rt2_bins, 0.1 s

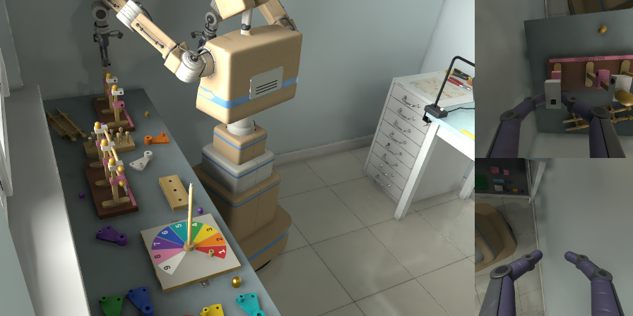R 420 -99 181, 37 -1 -93, 85 -40 34, 35, tips 0 -27 146, 0 25 146. L 530 366 213, 8 -4 -100, -94 33 -9, 17, tips 0 16 145, 0 -17 145. Base. Camera -1153 1243 1051, 55 -59 -58, -68 -72 9

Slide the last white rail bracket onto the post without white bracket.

0 128 128 128 128 128 128 184 128 128 128 128 128 128 128 128 124 128 128 128 251 128 128 128 128 128 128 128 128 128
